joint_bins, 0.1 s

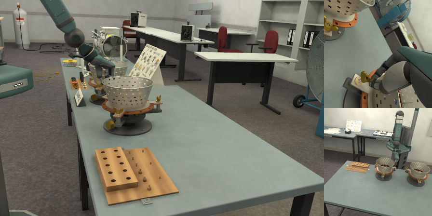R joints -50 18 132 -12 -18, 363 373 142, 21 -3 -98, 43 90 6, 0, tips 15 38 124, 17 52 125, 6 45 62. Torso joints 640. Base. Camera 1071 -599 459, -40 86 -32, 90 44 5

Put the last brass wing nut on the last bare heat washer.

128 129 129 124 130 0 128 128 128 128 128 128 128 128 128 128 128 128 128
